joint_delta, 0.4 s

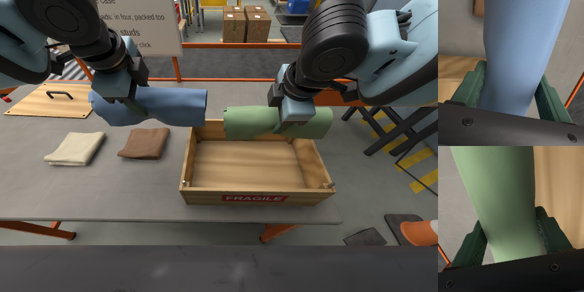R joints 130 39 -88 118 83 -91 -11, 494 -146 204, 33 -1 -94, -94 1 -33, 57. L joints 129 44 -81 114 85 -95 -20, 513 182 244, 35 0 -94, 94 -1 35, 56. Torso joints 386. Base. Head 0 53. Camera 196 0 481, 60 0 -80, 0 -100 0

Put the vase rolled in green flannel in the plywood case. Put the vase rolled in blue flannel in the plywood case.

R469468481494455518528494 L501500501501501500500494 B500500500
